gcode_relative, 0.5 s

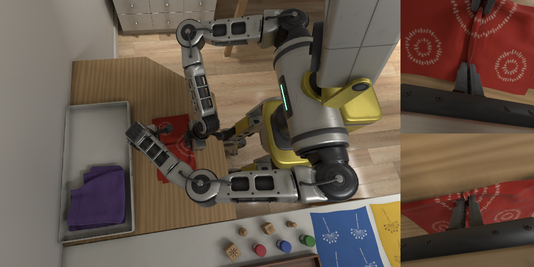R 353 1 816, 29 2 -96, -8 100 0, 8. L 462 9 817, -29 -3 -96, -8 100 0, 3. Base. Camera 397 251 1688, -11 -31 -94, -99 8 8

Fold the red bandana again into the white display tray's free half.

T1 G91 G1 X-0.5 Y0.4 Z8.9 A0.0 B0.0 C0.0 S8.6
T2 G91 G1 X-0.1 Y-0.3 Z9.2 A-0.1 B0.0 C-0.1 S1.7
